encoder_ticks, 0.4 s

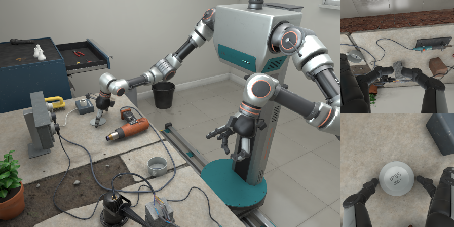R joints 41 14 -31 61 15 -79 137, 737 -341 17, 30 -16 -94, -45 -89 0, 87, tips 0 -53 145, 23 100 131, 0 51 146, -23 100 131. L joints 13 61 -13 135 54 -98 -54, 495 418 218, 35 2 -94, 13 99 7, 14, tips 0 17 129, 23 -102 129, 0 -15 131, -23 -102 129. Torso joints 711. Base. Camera 954 868 729, -42 -76 -50, -88 48 0
2513,2207,1696,2742,2219,1146,3601,87,0,-53,145,23,100,131,0,51,146,-23,100,131,2198,2737,1896,3587,2664,938,1435,14,0,17,129,23,-102,129,0,-15,131,-23,-102,129,711,0,0,2048

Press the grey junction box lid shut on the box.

2516,2214,1683,2742,2231,1148,3609,83,0,-50,145,23,103,129,0,49,146,-23,103,129,2202,2736,1894,3586,2665,936,1435,15,0,17,129,23,-103,129,0,-15,131,-23,-103,129,710,0,0,2048
